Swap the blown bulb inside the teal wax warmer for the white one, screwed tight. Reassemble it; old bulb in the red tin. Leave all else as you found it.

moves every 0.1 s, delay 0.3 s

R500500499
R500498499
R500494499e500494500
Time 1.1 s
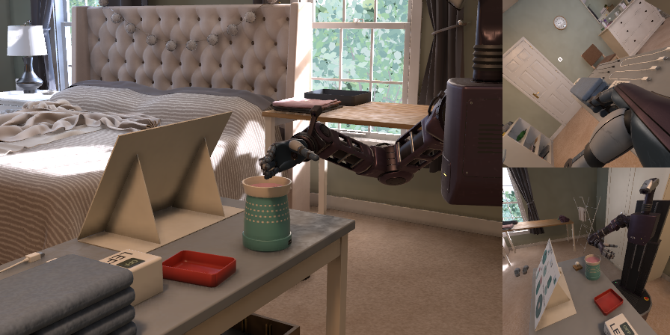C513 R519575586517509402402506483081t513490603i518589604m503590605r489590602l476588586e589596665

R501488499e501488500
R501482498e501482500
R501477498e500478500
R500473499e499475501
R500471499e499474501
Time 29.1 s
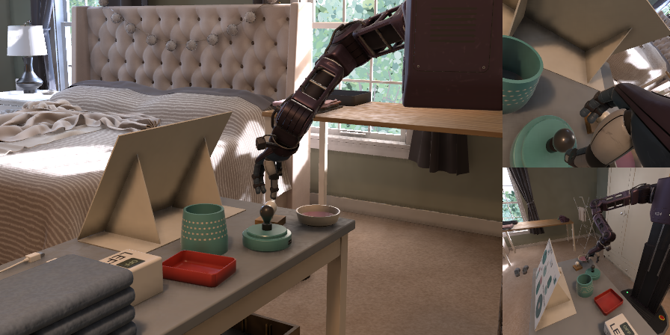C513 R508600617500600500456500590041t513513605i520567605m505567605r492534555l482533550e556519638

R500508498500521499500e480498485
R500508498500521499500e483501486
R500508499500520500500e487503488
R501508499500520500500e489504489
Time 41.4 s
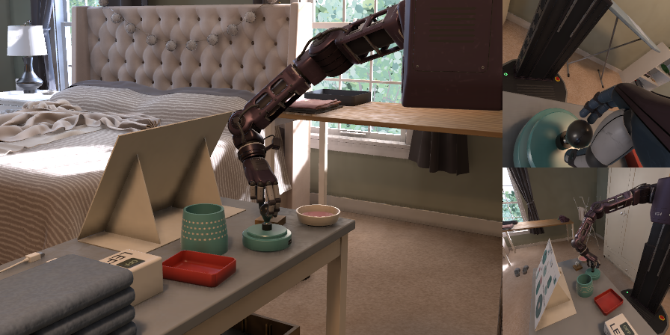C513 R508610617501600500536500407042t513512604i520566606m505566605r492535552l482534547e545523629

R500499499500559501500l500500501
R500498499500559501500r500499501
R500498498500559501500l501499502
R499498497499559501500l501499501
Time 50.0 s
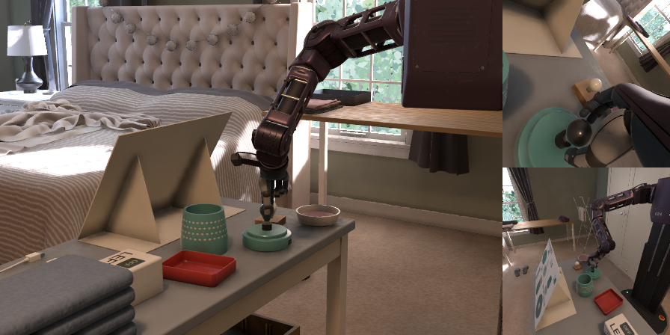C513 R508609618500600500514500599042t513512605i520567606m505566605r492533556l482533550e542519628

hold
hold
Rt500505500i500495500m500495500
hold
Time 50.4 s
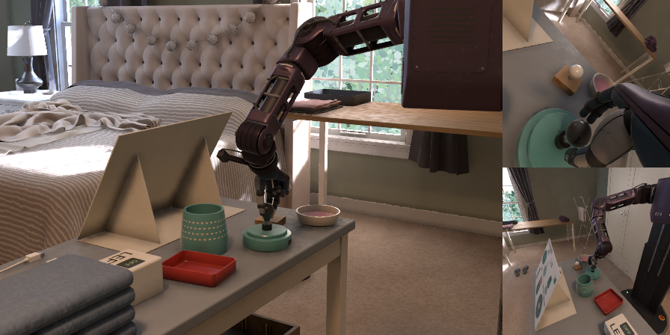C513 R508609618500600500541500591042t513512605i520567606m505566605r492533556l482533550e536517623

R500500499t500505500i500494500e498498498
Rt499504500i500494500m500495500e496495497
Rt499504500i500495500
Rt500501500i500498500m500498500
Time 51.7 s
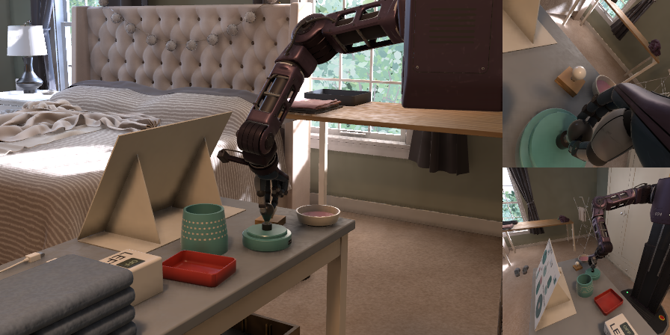C513 R508609618500600500535500594024t513521604i520558605m504558604r492533552l483533547e535516623

R501502498499442500500t501513497i499492498m501495499r500500498e551514536
R501502498499442501500t501512497r500501498l500501498e556514533
R501501498500442501500e558512529
R501501498500442501500t502515496i499491498m500493498l500501499e554507523
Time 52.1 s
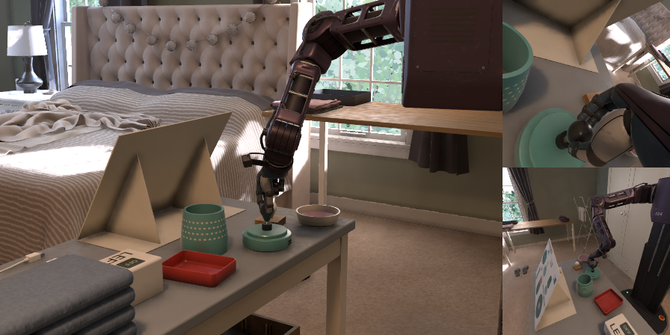C513 R508609618501600500468501595025t513520604i520558605m505558604r492533550l482533545e543515631

R501501498500441500500t503521494i498488497m500490497r499501499e545502517
R501501499500442500500t503525492i498486496m499489496
R500501498499442501500
R500501498499442501500r500501499
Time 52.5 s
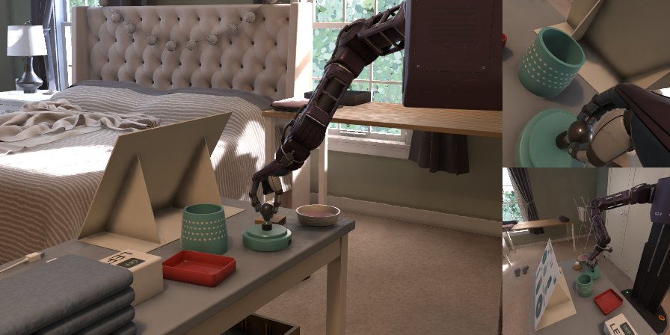C513 R508609618501600500411501545026t512520604i520558605m505558605r492534548l482534543e564519641

R500501499499443500500t503524492i498487496
R500501499499442500500t504522493i498488496m501491497e469491489
R499501498500441500500t504521494i499489497m501492498r500501500e478507489
R500501498500441499500t502520494i499491497m501494498e482520488
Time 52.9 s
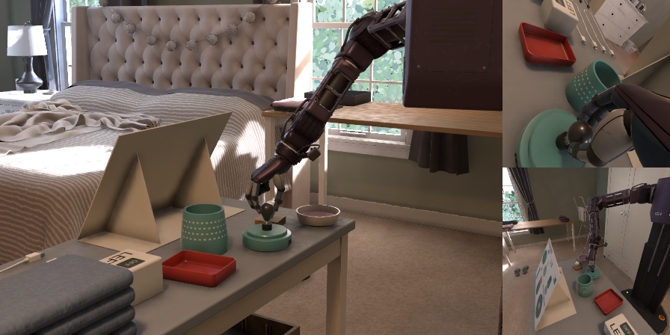C513 R508609617500600500405500469025t512520604i520557605m504557604r491535547l482535543e568514644

R501501499500442499500t501520495i499492498m500495499e484528486
R501501499500442499500t501518495
R502502499501443499500t500517496m500496499
R501502499500449500500t500511498i499495499m500497499
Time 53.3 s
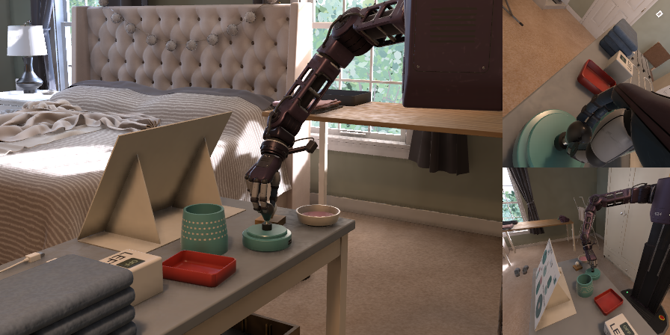C513 R508608617499600500454500411025t514518604i520556605m505556605r492536547l482535543e558514640

R501501499500468500500t500502500i500498500m500499500
Rt500498500i500501500m500501500
Rt500497500i500503500m500503500
Rt500494500i500507500m500507500r500500501l500500501
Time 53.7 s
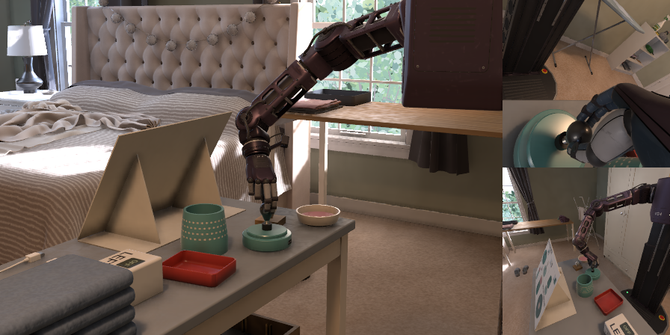C513 R508608617500600500527500404026t513519604i520557605m505557605r492536547l482535543e547521632

R500501499t500494500i500509500m500509500r500498503
Rt500496500i500506500r500499502l500498504
Rt499499500m500503500r500499505l500499503
R501499499500506500500t499501500
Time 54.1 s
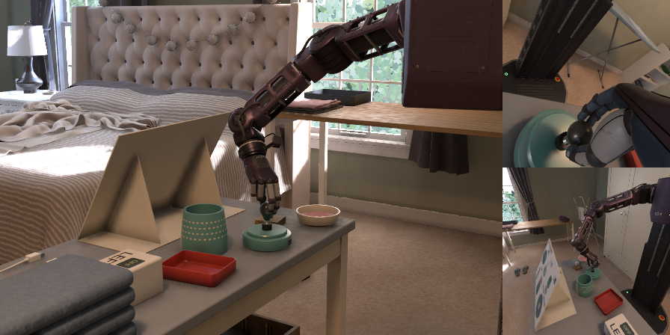C513 R508609618500600500538500408033t513515605i520561606m505560605r492536547l482535543e545522630

R501499499500526500500m500499500r500500502l501499502
R501499499500546500500t500501500r500500502l501499502
R501499499500556500500l501499502
R500498499500558500500
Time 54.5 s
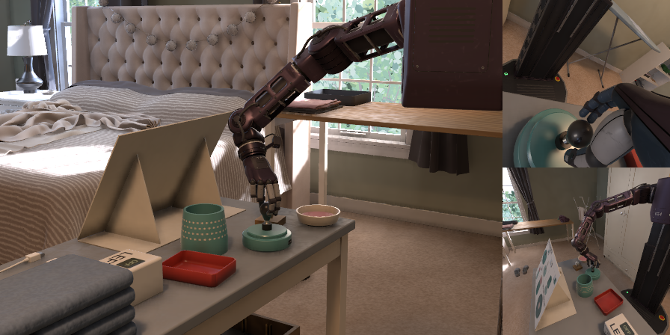C513 R508609617500600500536500407043t513512605i520566606m505567605r492535552l481533547e545522630

R499498498500558500500r500500501l500500501
R499499498500558501500
R500499498500558501500
R500498498500559501500r500499501
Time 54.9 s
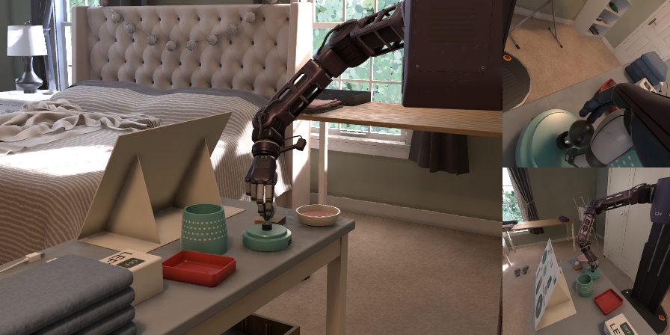C513 R508609618501600500469501405042t513512605i520566606m505566605r492535554l482532549e558518639

R499498499500559501500l500500501e496488500
R500499499500558501500e504505501
R502500500501558499500e513525501
R503500500501558499500e514537498
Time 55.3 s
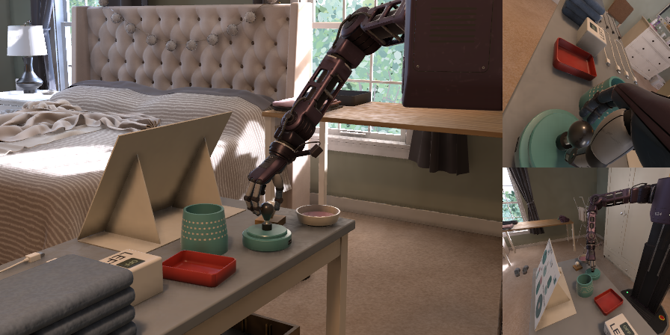C513 R508609617500600500411500455042t513512605i520566606m505566605r492534555l482532549e564511643

R502500500500558499500
R501500499500558500500
R499500499501557500500e471519482
R500501497501557499500e455502477
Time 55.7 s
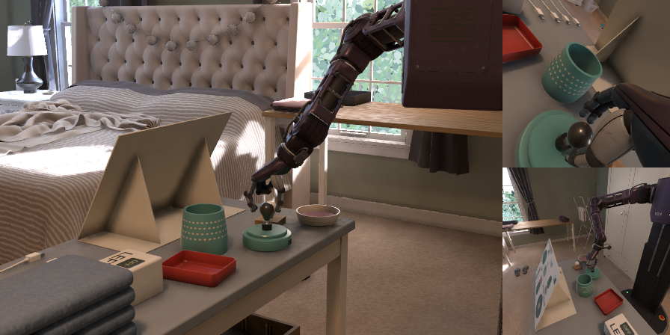C513 R507608618500600500405500532042t513512605i520566606m505566605r492534556l482532550e566518642

R499500498501557499500e440482470
R499498499501557500500e439473466
R498497501502557500500e451478467
R499498500501553500500e467489473
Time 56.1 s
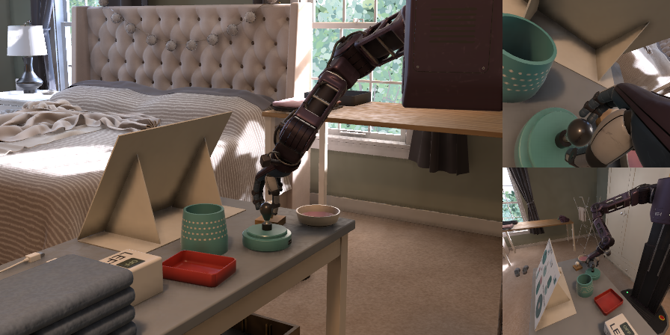C513 R508609618501600499455501589042t513512605i520566606m505566605r492534556l482532550e557525636

R499498498500534500500
R499499498500514500500
hold
R500500498
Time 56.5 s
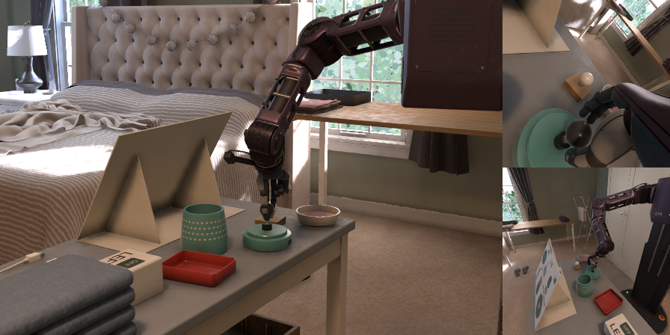C513 R508609618500600500529500596042t513512605i520566606m505566605r492534556l482532550e538517625

Rt500501500i500498500m500499500
Rt500505500i500494500m500495500
R500499499
Rt500505500i500494500m500495500
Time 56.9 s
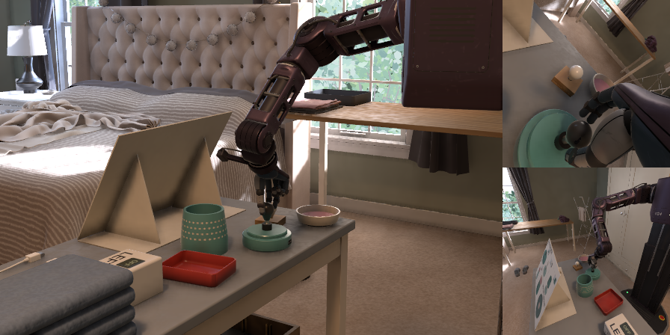C513 R508608618500600500541500591042t513512605i520566606m505566605r492534556l482532550e536517623

Rt500504500i500495500m500495500
Rt500504500m500495500
Rt500500499m500499500
Rt500507499i499495499m500498499r500500499l500501499
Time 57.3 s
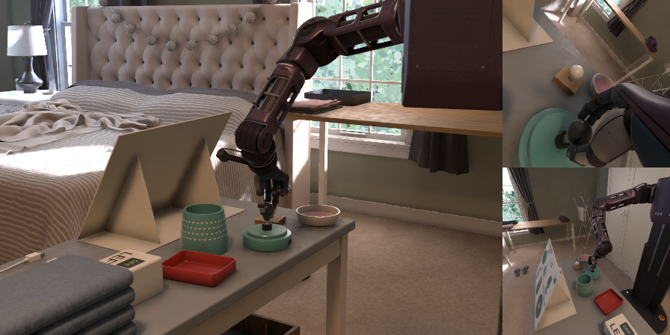C513 R508608618500600500541500591032t513517605i520560606m505561605r492534556l482532550e536517623

Rt501513497i499493498m500495498r500500497l501500498
Rt501517496i498491497m500493497
Rl501500498
R500499499500498500500t502516496i499490498m500492498r500500498l501500498
R501499499500495500500i499490498r500500498
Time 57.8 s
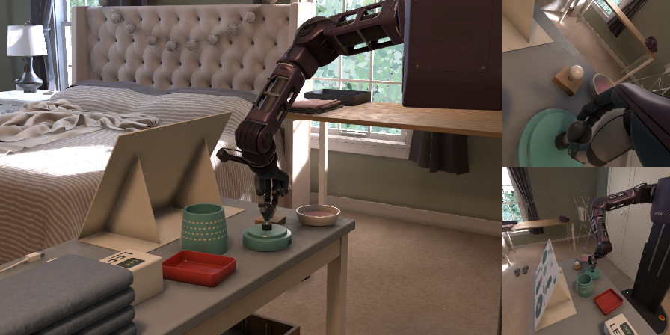C513 R508608618500600500541500591027t512519604i520558606m505559605r492534554l482533549e536517623

R501499499500482500500r500500498l500500498
R500499499500463500500r500500498l500500498e504489507
R500500499500449500500
R500500498500444500500r500500498l500500498e526499524
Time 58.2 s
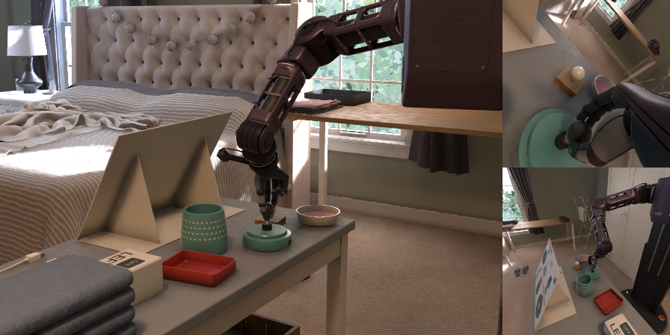C513 R508608618500600500536500593025t513520604i520557606m506558605r492533552l483533547e536517624

R501500498499443500500e542509533
R501500498499443500500e554513536
R500500498499444500500e556512531
R500500498500443501500r500501499l500501499e559511527
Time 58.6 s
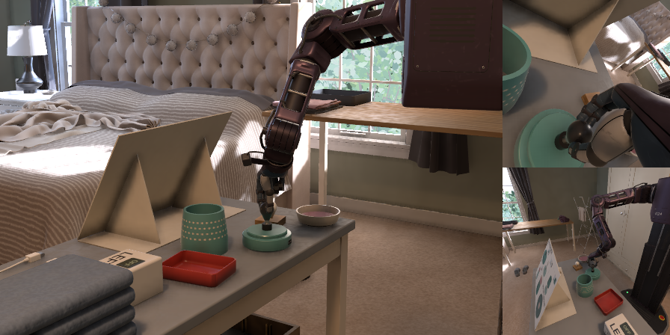C513 R508608618501600500469500595025t512520604i520557606m506558605r492533549l482533544e541514629

R500500498500443501500e548503520
R501500498500442501500
R500500498499443500500
R500500498499443500500t503516496r499501499l500501500
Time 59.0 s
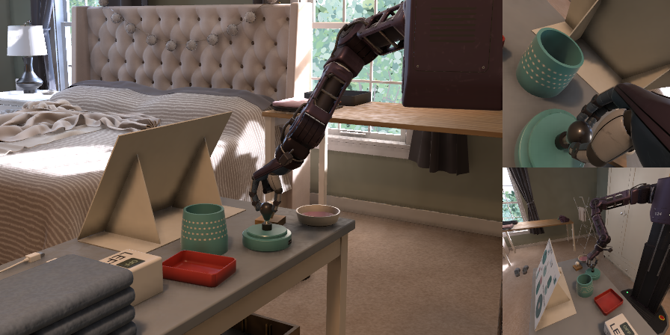C513 R508608618501600500411501546025t512520604i520557606m505558605r492534548l482533543e562518641

R500499499499444500500
R500499498499443500500e475488492
R500499498499443500500e478502491
R500499498499443499500e483513490
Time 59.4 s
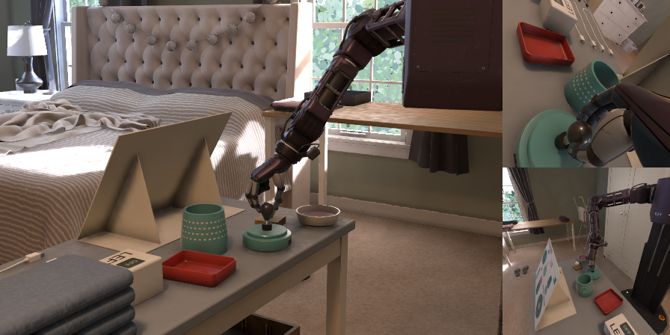C513 R508608617500600501405501470025t512519604i520557606m505558605r492535548l482534543e568513644

R500500498500443499500t502515496i499493498m499495498r500501499e483524488
R501500498500443499500t501514497
R501500499500444499500m500496498
R500500499500444500500
